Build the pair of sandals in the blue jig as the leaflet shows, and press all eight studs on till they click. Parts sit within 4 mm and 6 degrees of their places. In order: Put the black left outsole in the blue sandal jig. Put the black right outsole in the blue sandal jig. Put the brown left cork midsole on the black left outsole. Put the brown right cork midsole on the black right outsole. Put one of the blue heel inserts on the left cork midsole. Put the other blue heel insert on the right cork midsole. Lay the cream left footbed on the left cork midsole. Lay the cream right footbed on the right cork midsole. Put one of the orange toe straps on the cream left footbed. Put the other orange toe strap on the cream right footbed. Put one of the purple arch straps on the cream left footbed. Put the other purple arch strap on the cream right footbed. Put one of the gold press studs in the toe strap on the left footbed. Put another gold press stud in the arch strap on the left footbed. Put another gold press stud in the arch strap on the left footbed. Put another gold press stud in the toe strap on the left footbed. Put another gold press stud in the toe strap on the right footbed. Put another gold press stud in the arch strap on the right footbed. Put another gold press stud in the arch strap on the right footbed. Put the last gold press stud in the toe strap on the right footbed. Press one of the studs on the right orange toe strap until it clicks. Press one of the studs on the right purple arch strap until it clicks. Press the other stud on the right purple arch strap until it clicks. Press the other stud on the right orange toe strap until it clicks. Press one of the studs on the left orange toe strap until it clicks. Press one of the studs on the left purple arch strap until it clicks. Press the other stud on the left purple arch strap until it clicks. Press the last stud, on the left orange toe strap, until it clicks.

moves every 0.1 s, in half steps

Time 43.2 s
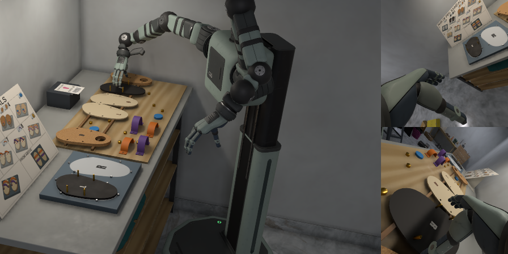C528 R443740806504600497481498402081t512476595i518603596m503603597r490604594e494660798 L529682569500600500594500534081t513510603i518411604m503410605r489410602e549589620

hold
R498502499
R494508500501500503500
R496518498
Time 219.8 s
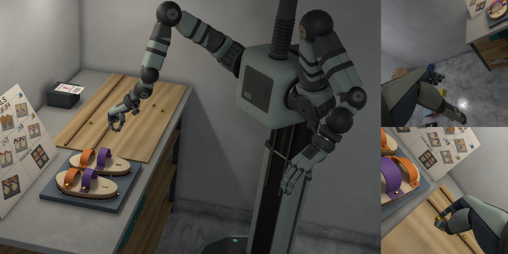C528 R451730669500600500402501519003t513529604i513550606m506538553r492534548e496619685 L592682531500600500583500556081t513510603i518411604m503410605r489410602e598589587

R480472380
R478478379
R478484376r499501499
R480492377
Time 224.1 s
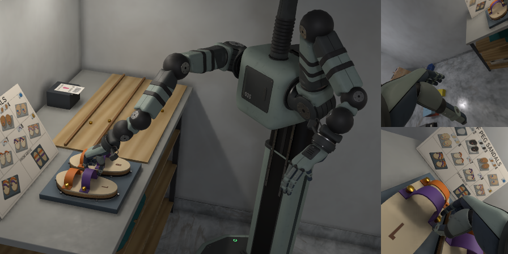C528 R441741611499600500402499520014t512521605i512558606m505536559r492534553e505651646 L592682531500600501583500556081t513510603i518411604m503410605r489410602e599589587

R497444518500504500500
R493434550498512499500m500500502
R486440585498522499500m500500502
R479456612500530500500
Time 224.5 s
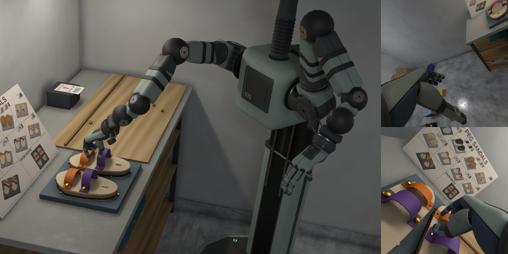C528 R439729621500600500404500529014t512521605i512558606m505536561r491534555e503637652 L592682530500600501583500556081t513510603i518411604m503410605r489410602e599589587

R478472623500532500500
R477486628500534500500
R477494628500534500500
R476502629501536498500
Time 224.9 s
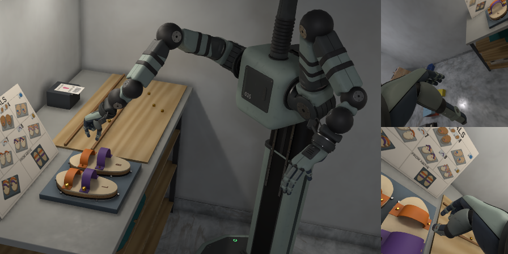C528 R435725644499600500413500549014t512521605i512558606m505536562r491534555e497631665 L592682531500600501583500556081t513510603i518411604m503410605r489410602e599589587

R477506628500536500500
R477510630500534500500
R478514629500534500500
R478520626500534500500
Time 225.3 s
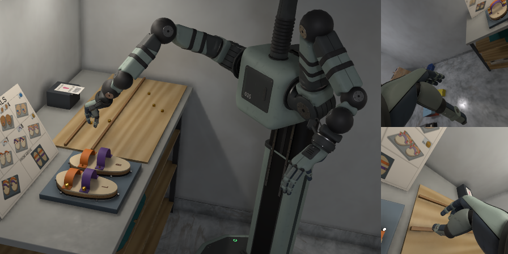C528 R429727675500600500430500572014t512521605i512558606m505536562r491534555e491631678 L592682531500600501583500556081t513510603i518411604m503410605r489410602e599589587

R476524625500534500500
R476526625500534500500
R478530623500534500500
R478536619500532500500
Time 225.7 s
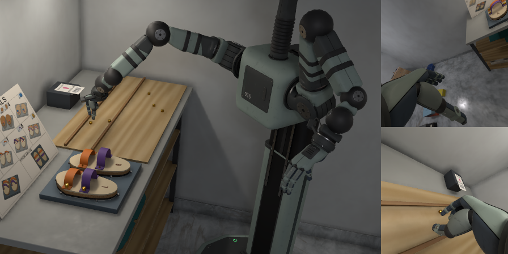C528 R423733702500600500451500587014t512521605i512558606m505536562r491534555e486639689 L592682531500600500583500556081t513510603i518411604m503410605r489410602e599589587

R481542608502530501500
R486546585502524501500
R492544557500516500500
R497526528
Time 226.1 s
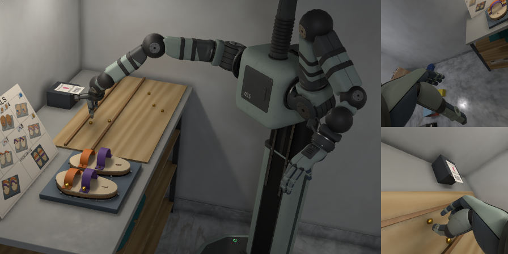C528 R420743721500600500467500595014t512521605i512558606m505536562r491534555e484653694 L592682531500600500583500556081t513510603i518411604m503410605r489410602e599589587

R501508508
hold
hold
hold
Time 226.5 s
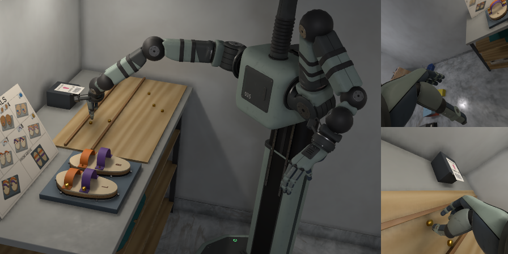C528 R420744722500600500468500595014t512521605i512558606m505536562r491534555e484655695 L592682531500600500583500556081t513510603i518411604m503410605r489410602e599589587

hold
R501498498
R502498497
hold
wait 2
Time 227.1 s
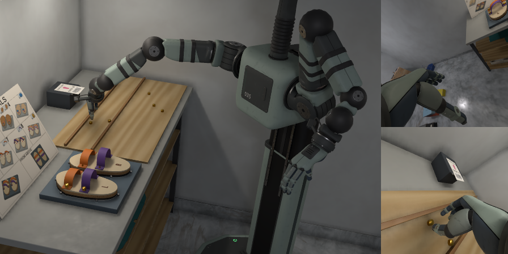C528 R420744721500600500468500595014t512521605i512558606m505536562r491534555e484655694 L592682531500600500583500556081t513510603i518411604m503410605r489410602e598589587

R502502497
R502508494
R504518495
R504526498
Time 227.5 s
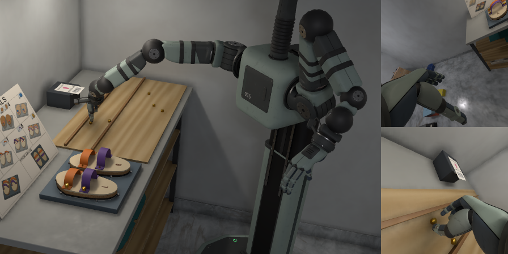C528 R420746720500600500468500595014t512521605i512558606m505536562r491534555e484657694 L592682531500600500583500556081t513510603i518411604m503410605r489410602e598589587

R503528500
R503524500
R503514500
R503504500499500502500
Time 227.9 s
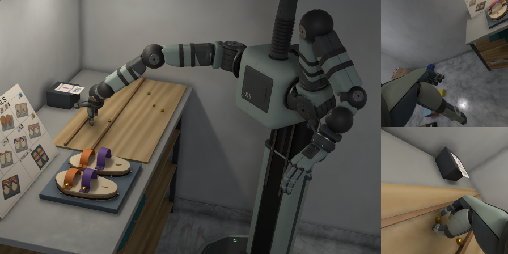C528 R420751720500600501468499595014t512521605i512558606m505536562r491534555e484661693 L592682531500600500583500556081t513510603i518411604m503410605r489410602e598589587

hold
Ri500499499
Rt500503500i500496500
R503500500t500506500i500494500
R503498500
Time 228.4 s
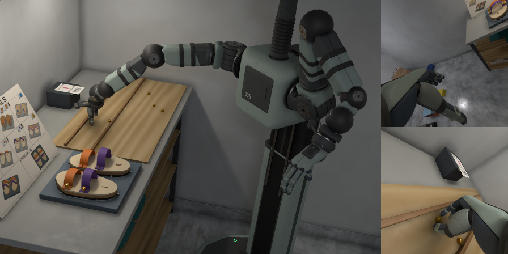C528 R420751720499600500468500595011t512523605i512557606m505536562r491534555e484661693 L592682531500600500583500556081t513510603i518411604m503410605r489410602e598589587

Rt500506500i501492500
Rt500506499i501491499
Rt500506499i501491499
Rt500504500i501492499
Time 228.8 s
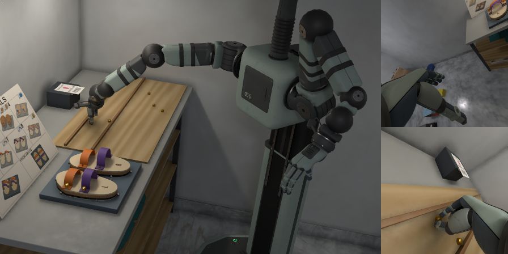C528 R420751720499600500468500595003t512529605i513552607m505536562r491534555e484661693 L592682531500600500583500556081t513510603i518411604m503410605r489410602e598589587

Rt501504499i501492498
Rt501509497i502488496m500500498r500500498
Rt501511496i502487495m500500497
Rt501513496i502487496r500500497
Rm500500497
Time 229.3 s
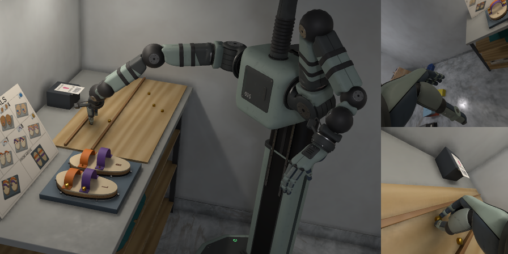C528 R420751720500600500468500595002t512529605i513550606m505536559r491534553e484661693 L592682531500600500583500556081t513510603i518411604m503410605r489410602e598589587

Rt501512497m500500497r500500498
R501496498r500500498
R503476492500498500500
R504452481500494500500m500500497r500500498
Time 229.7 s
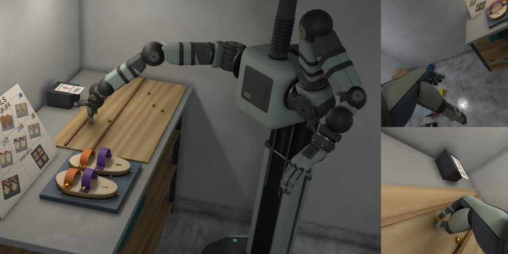C528 R420748719500600500467500594002t512529605i513550606m505536557r491534551e484659693 L592682531500600500583500556081t513510603i518411604m503410605r489410602e598589587

R506442452500486500500
R509444422500476500500t502512496r500501498
R510452400500470500500m500501498r500501498
R510458390502468501500
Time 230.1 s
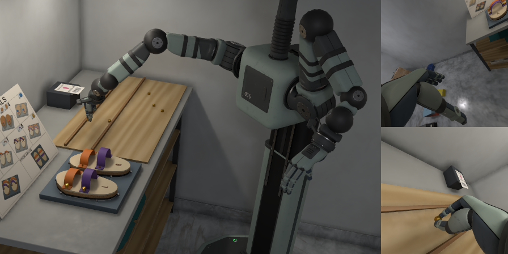C528 R421737701500600500450500587002t513529605i513550606m505537554r491535549e485645689 L592682531500600500583500556081t513510603i518411604m503410605r489410602e599589587

R510464387502468501500
R511468386500468500500r500501499
R512472384498466499500
R512476384498466499500
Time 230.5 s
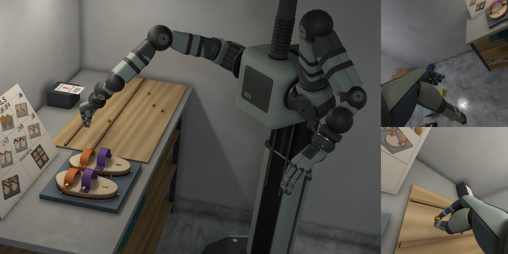C528 R423731676500600500430500572002t513529605i513550606m505538553r491536547e489638678 L592682531500600500583500556081t513510603i518411604m503410605r489410602e598589587

R510478383500466500500
R510482383500466500500
R510488383500466500500
R510490383500466500500
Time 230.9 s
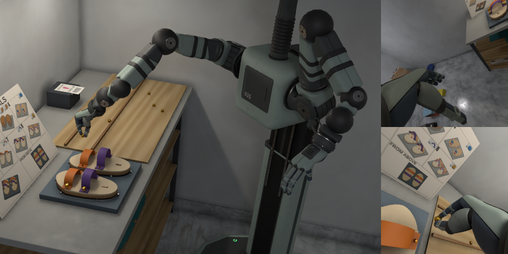C528 R425728650500600500414500552002t513529605i513550606m505538553r491536547e494637666 L592682531500600500583500556081t513510603i518411604m503410605r489410602e599589587

R509496382499464502500
R509500384499464502500
R510512390500468500500
R508522399498472499500
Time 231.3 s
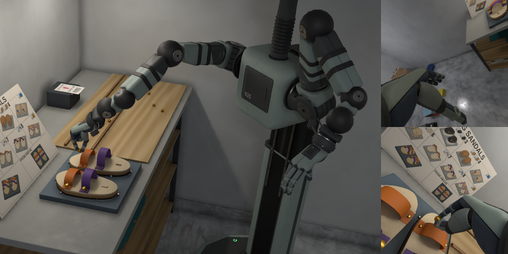C528 R426730625500600500404500529002t513529605i513550606m505538553r491536547e499643655 L592682531500600500583500556081t513510603i518411604m503410605r489410602e599589587

R506536425497478500500
R504540455499486502500
R503528482500492500500
hold
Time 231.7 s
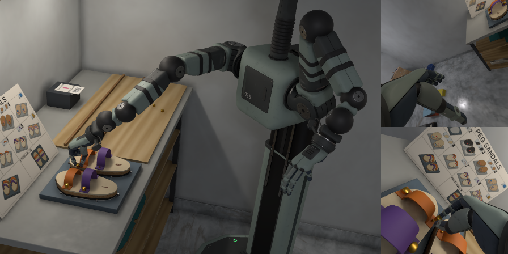C528 R427736616500600500402500519002t513529605i513550606m505538553r491536547e502655649 L592682531500600501583500556081t513510603i518411604m503410605r489410602e599589587

R501498506499500502500
hold
hold
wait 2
R501500506
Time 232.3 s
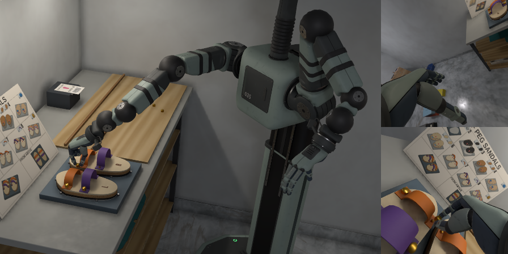C528 R427736616500600500402500519002t513529605i513550606m505538553r491536547e502654650 L592682531500600501583500556081t513510603i518411604m503410605r489410602e599589587

R500500507
hold
hold
hold
R503506502
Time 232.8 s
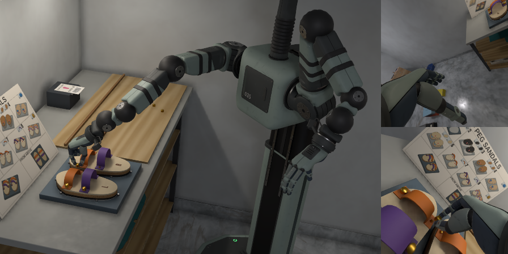C528 R427736616500600500402500520002t513529605i513550606m505538553r491536547e502655650 L592682531500600501583500556081t513510603i518411604m503410605r489410602e599589587

R503514502
R503516502
R500512503500500500500
R500510503
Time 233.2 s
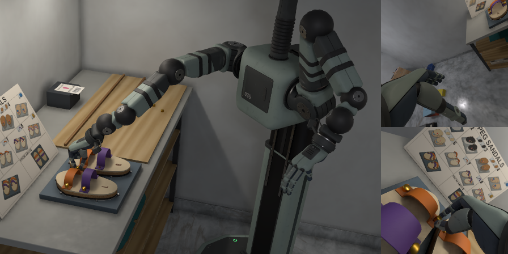C528 R427740616500600500402500520002t513529605i513550606m505538553r491536547e502658650 L592682531500600501583500556081t513510603i518411604m503410605r489410602e599589587

R502508504
R502504504
R502504504
Rt501511496i502490496m500500499r500500499
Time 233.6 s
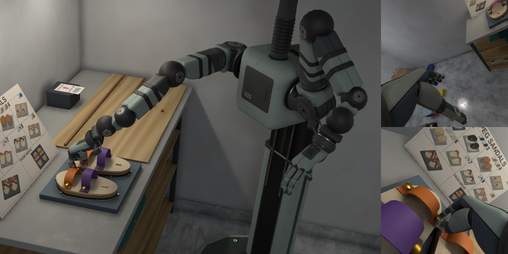C528 R427741616500600500402500519002t513529605i513550606m505538553r491536547e502660649 L592682531500600501583500556081t513510603i518411604m503410605r489410602e599589587

Rt500508498i501493498m501500500r501500500
Rt500505499i501495499m500500501r500500501
Rt500502500i500498500m500500501r500500501
Rt501500500i500499500m499500500
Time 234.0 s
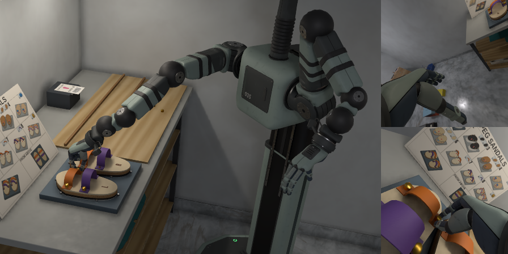C528 R427741616500600500402500519004t513528605i513550607m506538554r491536548e502660649 L592682531500600501583500556081t513510603i518411604m503410605r489410602e599589587

Rt500500499i500500499
Rt500499500i500501500
hold
Rt500497500i499503500
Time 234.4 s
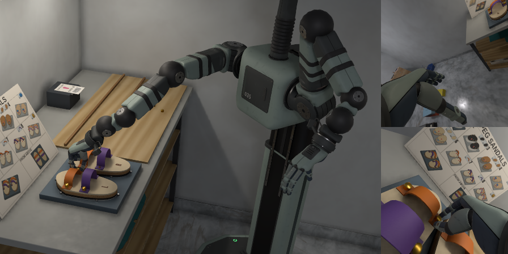C528 R427741616500600500402500520006t513526605i513551606m505538553r491536548e502660649 L592682531500600501583500556081t513510603i518411604m503410605r489410602e599589587

Rt500495499i499506499m500500502r500499502
Rt500494499i500507499m500501503r500499504
Rt500496499i500505499m500499506r500498505
Rm500500503r500499505
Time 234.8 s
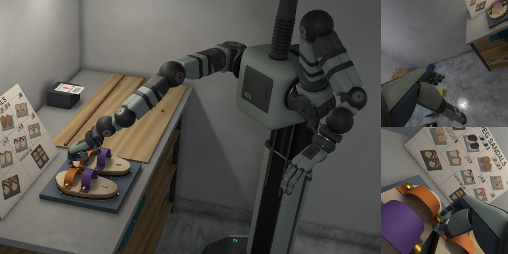C528 R427741616500600500402500520013t513522605i513557606m505538555r491535550e502660649 L592682531500600501583500556081t513510603i518411604m503410605r489410602e599589587

Rm500498504
R502494504m500499503r500500502
R503474512500496500500m500499503
R504454525500492500500i500499500r500500501
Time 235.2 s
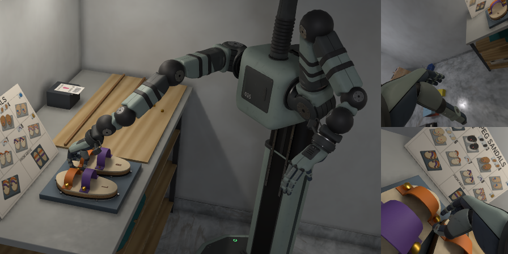C528 R427739617500600500402500518014t513521604i513558605m505536561r491534555e501656650 L592682531500600501583500556081t513510603i518411604m503410605r489410602e599589587

R505452554500480500500m500501502e469408554
R509462582500468500500t500501500
R512470601500460500500
R514478611500456497500
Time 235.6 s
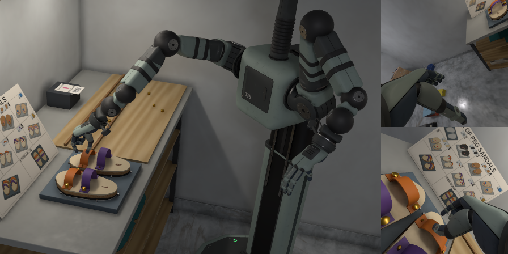C528 R428731629499600500400499502014t513521604i513558605m505537562r491534555e495635666 L592682531500600501583500556081t513510603i518411604m503410605r489410602e599589587

R516486615500454497500
R515490616498454499500
R515494614498454499500
R515496614500454500500
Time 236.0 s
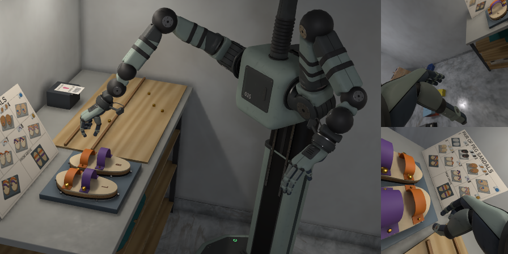C528 R430728653500600500405500468013t513521604i513558605m505537562r491534555e492624690 L592682531500600501583500556081t513510603i518411604m503410605r489410602e599589587

R514500615500454500500
R512502614500452500500
R513504612501452498500e504520598
R513506612500454500500e506526589
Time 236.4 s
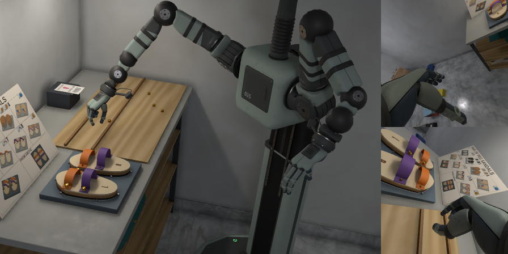C528 R433729681500600500424500435013t513522604i513557605m505537562r491534555e492625711 L592682531500600500583500556081t513510603i518411604m503410605r489410602e599589587

R513508612498454499500e505534576
R513512612500454500500
R512518611500454500500
R513522610500454500500
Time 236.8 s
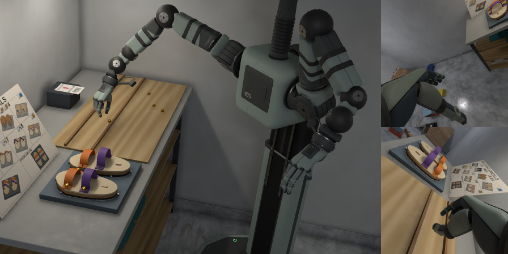C528 R436732705500600500451500413013t513522604i513557605m505537562r491534555e494634727 L592682531500600500583500556081t513510603i518411604m503410605r489410602e598589587

R512530604500456500500
R513540592500460500500
R510546570500472500500
R508546546500482500500
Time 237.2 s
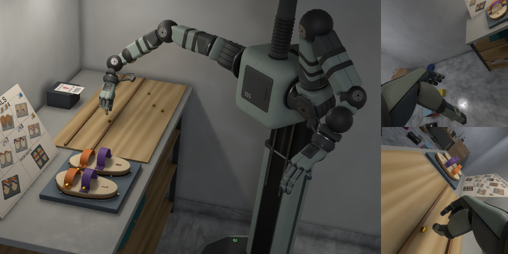C528 R438739724501600500476500403013t513522604i513557605m505537562r491534555e495653737 L592682531500600500583500556081t513510603i518411604m503410605r489410602e598589587

R506528522
hold
hold
hold
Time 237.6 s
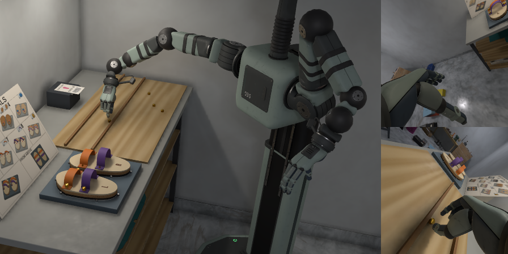C528 R438744728501600500481500402013t513522604i513557605m505537562r491534555e496659739 L592682531500600500583500556081t513510603i518411604m503410605r489410602e598589586

R501498498
hold
R503508500
R503524500502500501500
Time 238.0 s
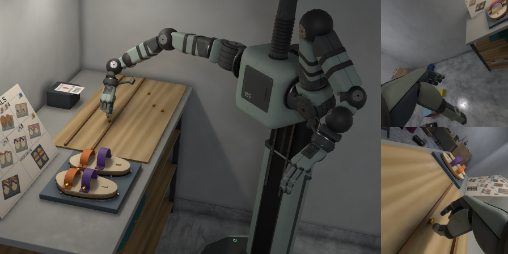C528 R438745728501600499481500402013t513522604i513557605m505537562r491534555e496660739 L592682531500600500583500556081t513510603i518411604m503410605r489410602e598589587

R504534498
R502532497
R503522500
hold
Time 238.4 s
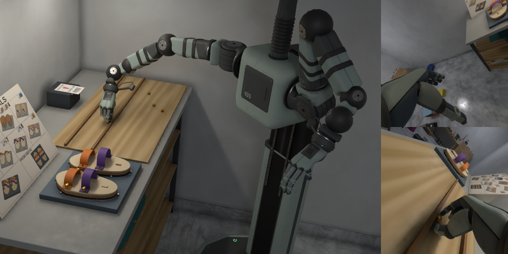C528 R438751728500600500481500402013t513521604i513557605m505537562r491534555e496666738 L592682531500600500583500556081t513510603i518411604m503410605r489410602e598589587

hold
hold
hold
R503500500t500502500i500497500
R506498499t500503500i500496500
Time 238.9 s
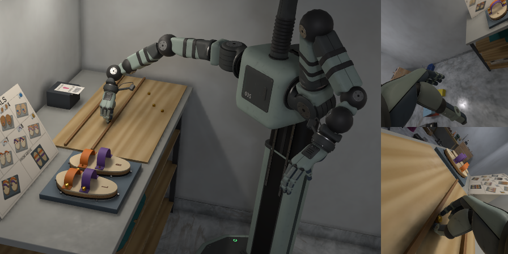C528 R438751728500600500481500402012t513522604i513557605m505537562r491534555e496666738 L592682531500600500583500556081t513510603i518411604m503410605r489410602e598589587

Ri500495500
Rt499503500i500495500
Rt500503501i501494500
Ri501493500
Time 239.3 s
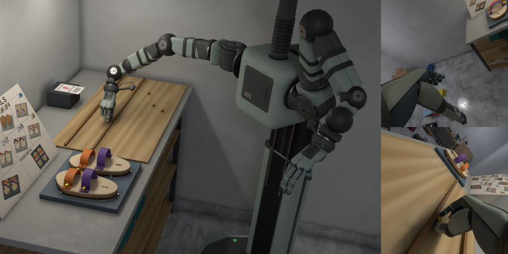C528 R438751727500600500481500402007t513526605i513554606m505537562r491534555e496665738 L592682531500600500583500556081t513510603i518411604m503410605r489410602e598589587

Rt500504500i501492499
Rt500506500i501491499
hold
Rt500504499i501493498
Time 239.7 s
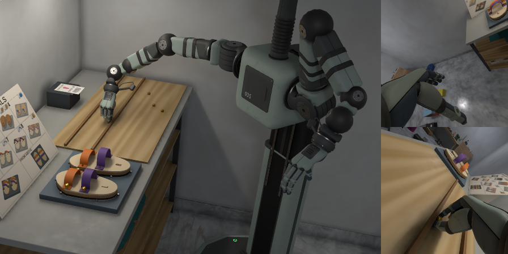C528 R438751727500600500481500402004t512528605i513551607m505537562r491534555e496665738 L592682531500600500583500556081t513510603i518411604m503410605r489410602e598589587

Rt501508497i502489496m500500498r500500498
Rt501511496i502487495m500500497
R503496500500502500500r500500498
R503476492500504500500t501512496i502487496m500500497r500500498
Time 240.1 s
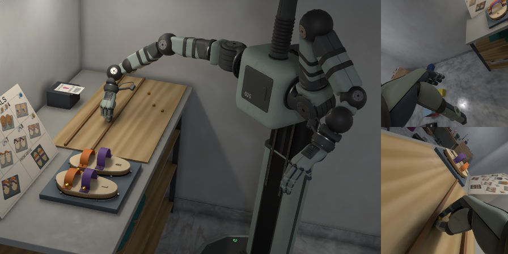C528 R439751728500600500480500402003t512528605i513549606m505537560r491534553e496665738 L592682531500600500583500556081t513510603i518411604m503410605r489410602e598589587

R500456480500508500500m500500497r500500498
R498448459500516500500r500500498
R497450438500526500500
R496454419502536501500m500500497r500500498
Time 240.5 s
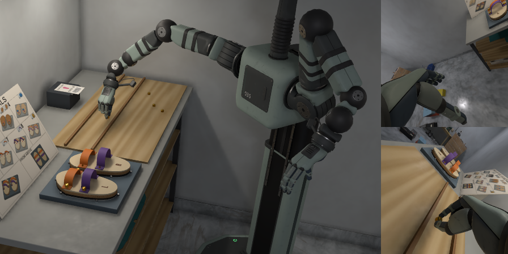C528 R437741717500600500466500406003t512528605i513549606m505537557r491534551e494650734 L592682531500600500583500556081t513510603i518411604m503410605r489410602e598589586

R495458406502542501500
R496462402500544500500e499424454
R494468401500544500500m500500498r500501498
R494472398500546500500
